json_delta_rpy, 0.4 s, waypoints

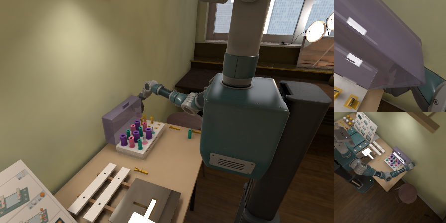R 640 -485 77, 0 0 -100, 100 -2 0, 24, tips 14 20 125, 15 74 125, 6 44 74, -10 40 66, -21 39 60. Base. Camera 66 455 687, 31 -81 -49, -94 -35 -1

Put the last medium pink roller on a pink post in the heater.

{"arm": {"position": {"x": 0.2, "y": 0.3, "z": -16.5}, "rotation": {"roll": -0.1, "pitch": 0.0, "yaw": -0.1}, "grip": 0.20, "thumb": {"thumb_x": 1.0, "thumb_y": 5.0, "thumb_z": 0.0}, "index": {"index_x": 0.0, "index_y": -3.0, "index_z": 0.0}, "middle": {"middle_x": -0.1, "middle_y": 0.0, "middle_z": 0.0}, "ring": {"ring_x": 0.0, "ring_y": 0.0, "ring_z": -0.1}, "little": {"little_x": 0.0, "little_y": 0.0, "little_z": -0.1}}, "base": {"forward": -0.2, "left": -0.1, "turn_left": 0.0}}
